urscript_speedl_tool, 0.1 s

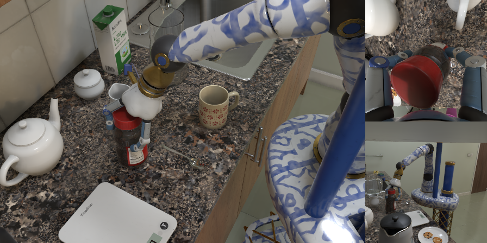R -148 684 599, -45 89 0, 89 45 1, 73, tips 0 -37 146, 41 24 147, -42 24 146. Camera 796, -1 74 67, 100 2 0

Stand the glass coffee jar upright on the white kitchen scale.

speedl(in_tool([-0.087, -0.076, -0.117, 0.00, -0.09, -0.18]), a=5)
rq_move(152)
set_thumb([0.000, 0.000, 0.000])
set_index([0.000, 0.000, 0.000])
set_middle([0.000, 0.000, 0.000])
